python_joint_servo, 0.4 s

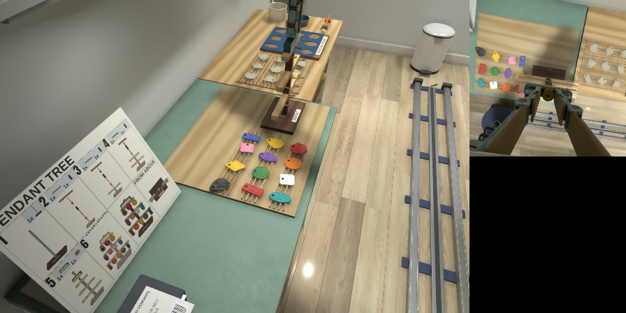R joints 22 44 61 0 75 145, 914 -349 1200, 0 0 -100, 24 -97 0, 34. Torso joints 160. Base. Camera 479 644 1656, 40 -61 -68, -84 -55 0
arm.servo_j([0.376, 0.775, 1.068, 0.000, 1.303, 2.528])
arm.gripper.move(0.034)
torso.move(0.160)
base.move(0.000, 0.000, 0.000)

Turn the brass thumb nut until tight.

arm.servo_j([0.377, 0.771, 1.073, 0.006, 1.297, 1.858])
